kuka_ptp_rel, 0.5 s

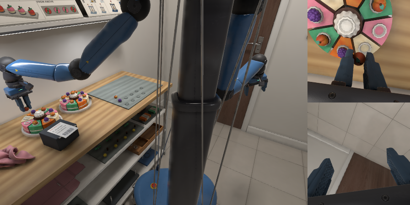R joints 54 -13 126 0 -92 -55, 281 -494 95, 21 -29 -93, 3 96 -29, 94. L joints 88 40 60 0 -100 -30, 104 797 117, 1 1 -100, -84 54 0, 21. Torso joints 711. Base. Camera -699 181 603, 86 -4 -51, -4 -100 0

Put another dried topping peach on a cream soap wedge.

R: PTP_REL {A1 0.02, A2 -0.09, A3 0.13, A4 0.01, A5 0.00, A6 -0.02}
L: PTP_REL {A1 1.22, A2 1.83, A3 -5.08, A4 0.02, A5 2.70, A6 -1.23}
L: GRIP(16.5)
